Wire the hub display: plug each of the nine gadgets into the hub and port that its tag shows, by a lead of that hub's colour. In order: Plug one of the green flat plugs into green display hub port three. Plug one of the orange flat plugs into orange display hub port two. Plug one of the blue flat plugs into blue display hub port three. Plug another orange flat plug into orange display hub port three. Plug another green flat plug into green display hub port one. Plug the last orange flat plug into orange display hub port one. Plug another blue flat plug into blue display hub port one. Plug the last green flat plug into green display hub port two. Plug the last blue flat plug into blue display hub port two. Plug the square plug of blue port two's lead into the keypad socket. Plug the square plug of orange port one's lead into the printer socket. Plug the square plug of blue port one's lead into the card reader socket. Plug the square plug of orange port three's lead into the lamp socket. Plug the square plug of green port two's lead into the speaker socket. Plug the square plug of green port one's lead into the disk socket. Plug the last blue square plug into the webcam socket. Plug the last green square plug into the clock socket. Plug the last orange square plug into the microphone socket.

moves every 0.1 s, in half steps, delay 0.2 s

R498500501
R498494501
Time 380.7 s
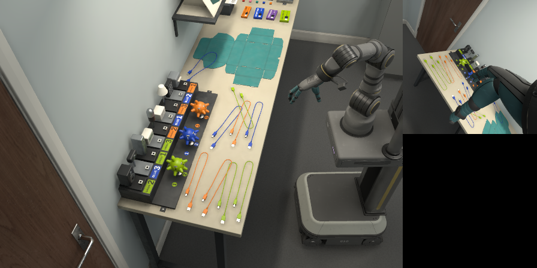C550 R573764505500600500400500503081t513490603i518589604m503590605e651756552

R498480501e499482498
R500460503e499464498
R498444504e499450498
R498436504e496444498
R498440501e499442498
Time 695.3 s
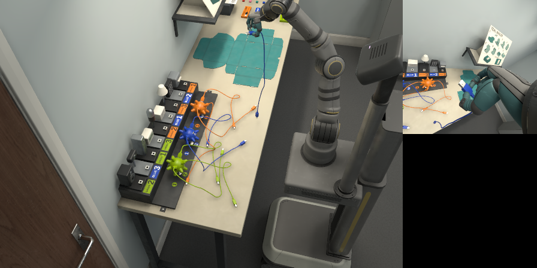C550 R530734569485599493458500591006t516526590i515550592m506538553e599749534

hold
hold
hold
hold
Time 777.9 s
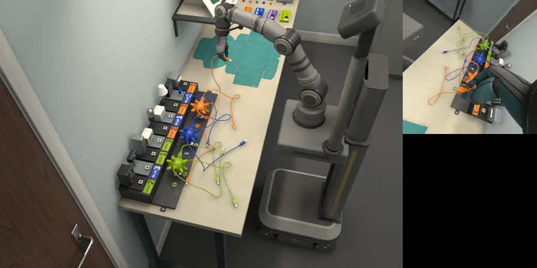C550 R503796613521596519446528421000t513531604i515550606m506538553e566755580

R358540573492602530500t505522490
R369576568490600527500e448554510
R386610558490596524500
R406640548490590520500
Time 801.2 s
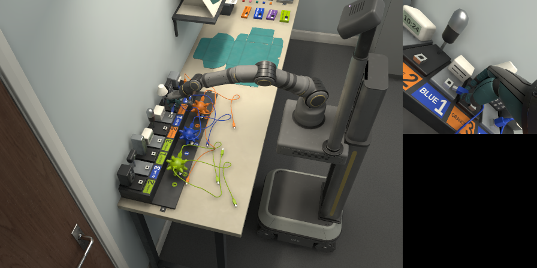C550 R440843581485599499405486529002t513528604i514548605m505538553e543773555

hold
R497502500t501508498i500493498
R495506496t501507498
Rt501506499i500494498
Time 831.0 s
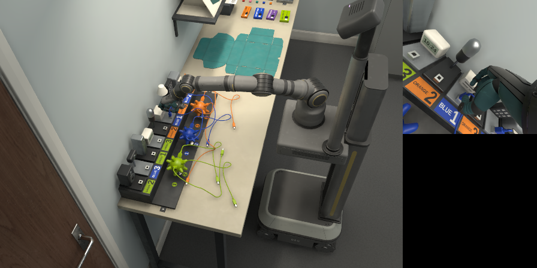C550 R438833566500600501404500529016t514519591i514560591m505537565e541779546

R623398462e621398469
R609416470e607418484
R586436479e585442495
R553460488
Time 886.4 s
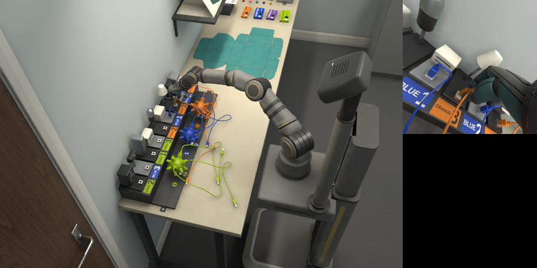C550 R443840590495600499409496542000t511530605i513548606m506538553e535781541

R500514503
hold
hold
hold
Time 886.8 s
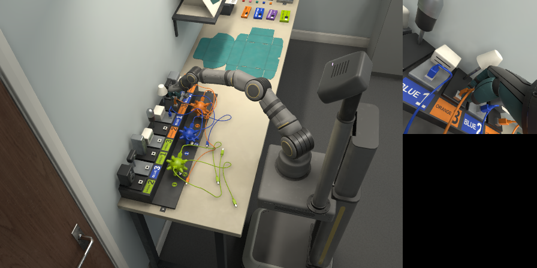C550 R443840590495600499410496543000t511530605i513548606m506538553e535780540

R499514498
R498514494
R499514496
R502514499
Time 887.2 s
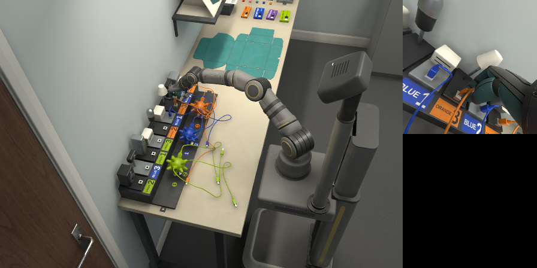C550 R443840590495600499410496543000t511530605i513548606m506538553e534780540

R504514505
R501514509
R499514508
R495516504
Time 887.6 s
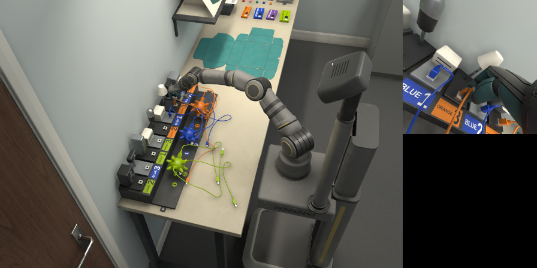C550 R443840589495600499410496543000t511530605i513549606m506538553e535780540

R494516499
R498516497
hold
R501516502
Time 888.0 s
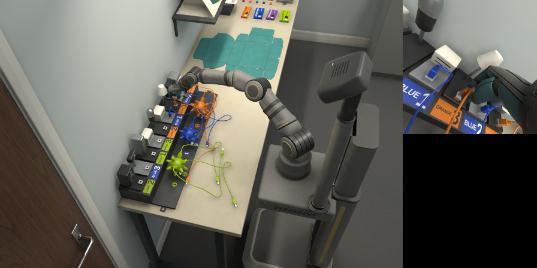C550 R442840590495600499410496543000t511530605i513548606m506538553e534781540

hold
hold
hold
R500518500t505525489i505477489
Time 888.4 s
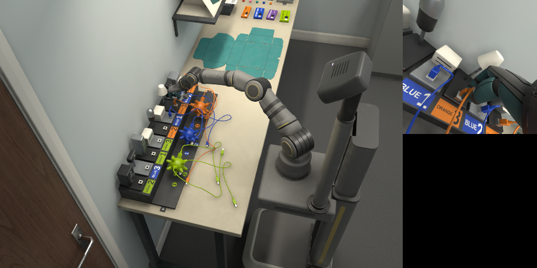C550 R442840589495600499410496543000t510530605i513548606m506538553e534780540

R500522500t506533483i506469482
Rt506534482i507468481
R504522502t506534482
R504522505
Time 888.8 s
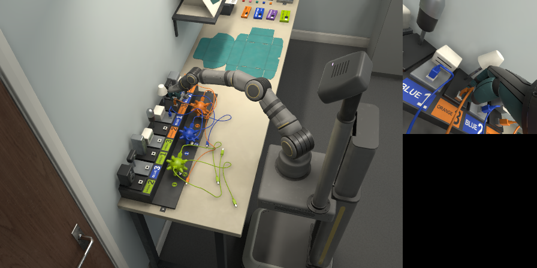C550 R442840589495600499410496543000t510531605i514548606m506538553e534780540

R501522509
R499522508
R496522505
R496522501
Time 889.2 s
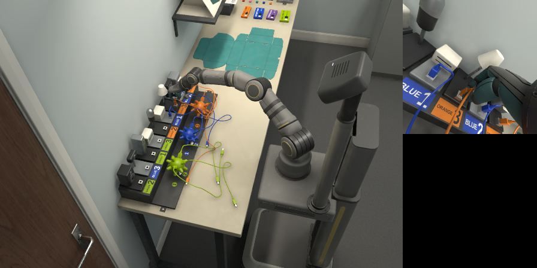C550 R443840590494600499410495543000t509531605i514548606m506538553e535780540

R498522497
R499522498
R501522502
hold
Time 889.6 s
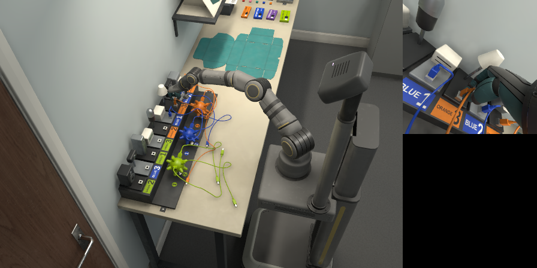C550 R442840589495600499410496543000t509531605i514548606m506538553e534781540

hold
hold
R500528503499512498500t510542473i509460471
R500532500499524498500t511544470i510459468
R501532502498524497500t511544469i510458467
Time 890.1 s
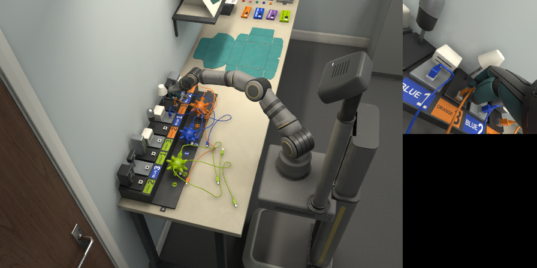C550 R442840589495600499410495543000t509531605i514548606m506538553e534780540

R501532502
R501532504
R502532506
R500532507
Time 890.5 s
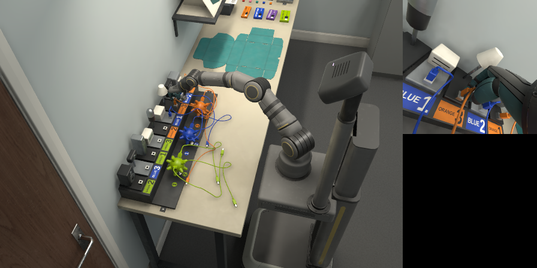C550 R442841589494600499415495552000t507533604i514549606m506538553e533778538

R499532506
R500532503
hold
hold
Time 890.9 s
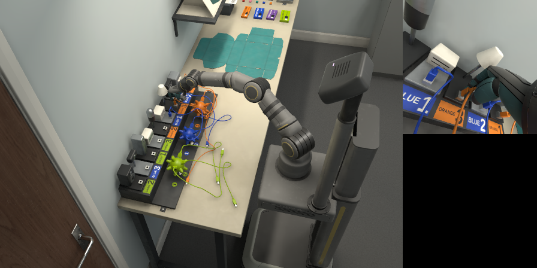C550 R442841589494600499416495553000t506533603i514548606m506538553e533779538

R501532504
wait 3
R500524503t512538477i508462474m500500499
R501518502t512534481i507465478
R501514502t510525488i505473486m500500502
R500510500t508505498i501493496m500499506
R500510500t507490501i499508500
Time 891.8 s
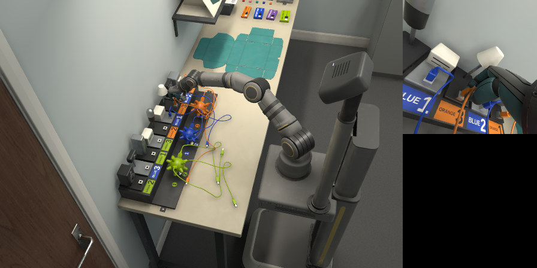C550 R442841589494600499416496553000t505533604i514548606m506538553e532778538

R500508500t507488501i499510500m500499507
R500502500t506488500i498511500
R500490500t503492500i499505500
R500482500t502495500
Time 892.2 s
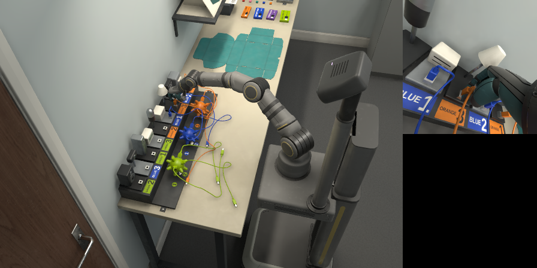C550 R442842589496600498415497553008t511525604i513554605m506536559e532778538

R500474500
R498462501e507494500
R498450501501502502500t500500499
R500444500500516503500t499501500
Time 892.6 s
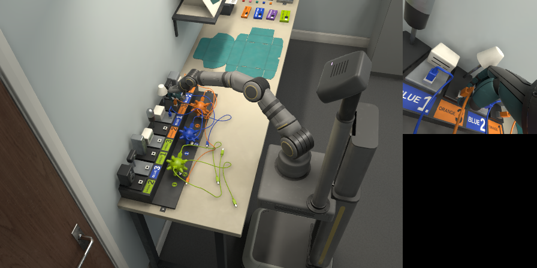C550 R442841589496600499415497553018t514517604i512558605m506536562e533778538

R500444497498534504500t498503500
R502454496496554508500
R506470498494566509500t499503500
R509480499494574512500
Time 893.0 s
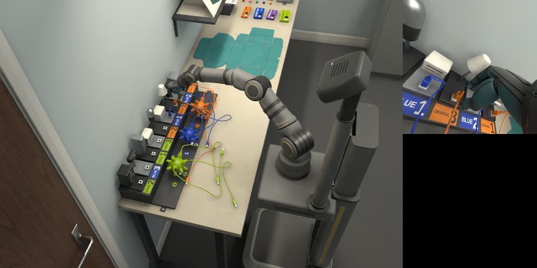C550 R443833589494600499419496559017t513518604i513558605m506536562e534775536

R509486499494578512500
R509492499494578512500i500499500
R509494499495580511500
R509496499495578511500
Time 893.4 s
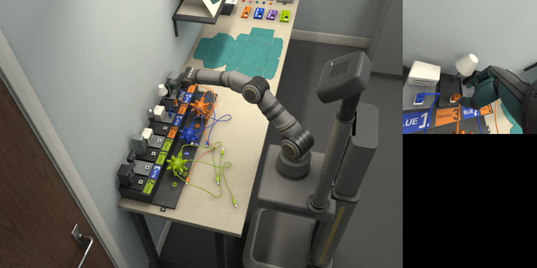C550 R443829589488599498446495584014t512521604i512559605m506536562e530769527

R509498499495580511500
R508500497494580512500
R508500497495576511500
R505500496497564510500
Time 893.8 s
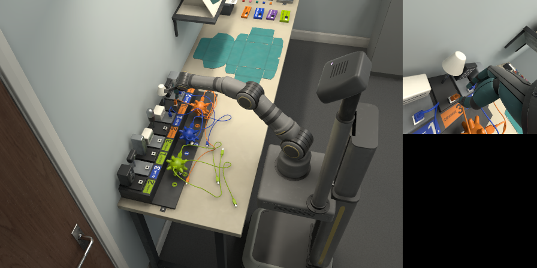C550 R445828589482598501486496599014t512521604i513558605m506536562e524770521

R505500496497548507500
R503500498498530504500
hold
hold
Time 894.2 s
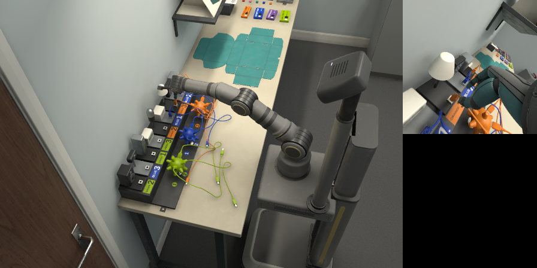C550 R445828588478597506523499597014t512521604i513558605m506536562e519775518

hold
hold
Ri500501500
Rt500496501i500505501
Rt500487502i500515502
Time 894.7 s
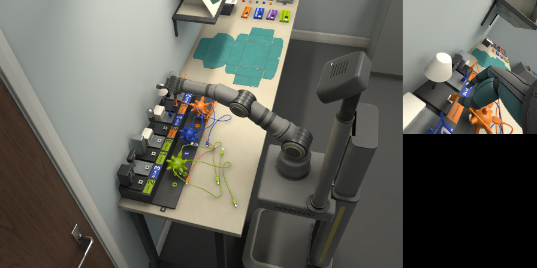C550 R446829588478597507529500596014t512521604i513558605m506536562e518777518

Rt500477501i500524500
Rt500474498i500524497
Rt501481497i501516497
hold
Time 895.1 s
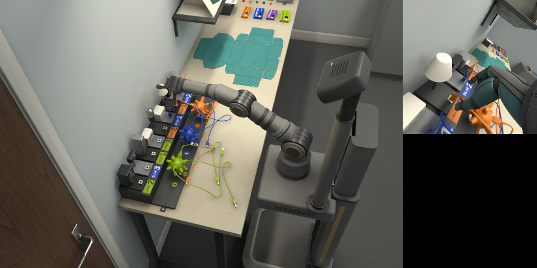C550 R446829588478597507529500596041t512504606i512578607m506536562e518777518

Ri500504499
hold
R500500500503500500500t500502500i500493501
R500502500514500505500t500507501i500488496
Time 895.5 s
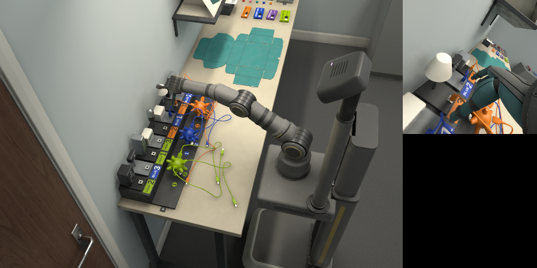C550 R446829588478597507529500596060t513490603i513589604m506536562e518777518

R499506498524498510500t500510497i500488492
R496510498521498509500t500513492i500491488
R492512499t499513487i500491489
R488518501t500511489i501490494
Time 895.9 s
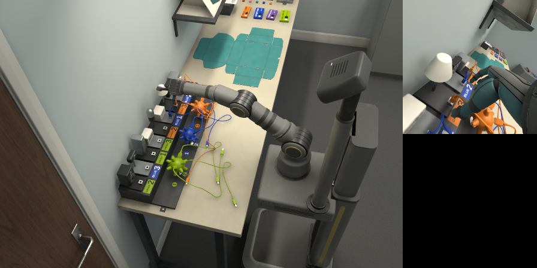C550 R445829588476596514529493595044t513499603i513574600m506536562e518775516

R487522502t500510493i501490497
R488524504t501509497i501494499
R490526503t500505499i500495500
R494528502i500495500
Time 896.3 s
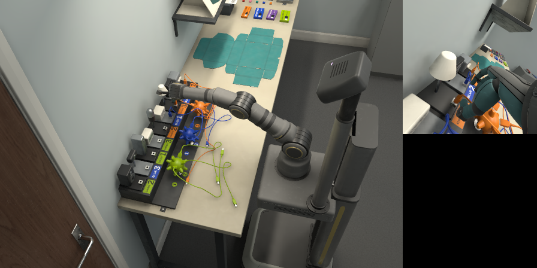C550 R444832588474595518529490595023t513513591i514562592m506536562e517775514

R496528501t500501500
R498524501t500502500e499508506
R500520500t501504500e499506506
R501514502t500502500e500504503
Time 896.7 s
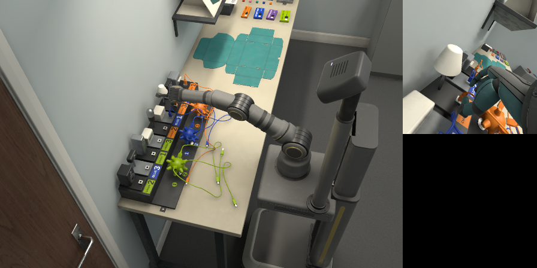C550 R442836589474595518529490595017t514518590i514557592m506536562e516778515

Rt500502499i500497499e501502502
R500504500t500501500i500501500
Rt500502500i500498500
Ri500501501
